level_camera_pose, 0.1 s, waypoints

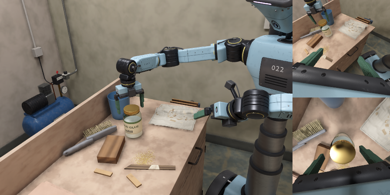R -108 558 997, 0 100 -1, 89 1 45, 110. L 206 473 736, -41 62 67, 91 34 23, 110. Camera 712, -3 45 89, 100 6 0
R473640499500600499589501545110 L552618434459562567591534523110

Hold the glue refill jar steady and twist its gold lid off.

R473641499500600499589501545110
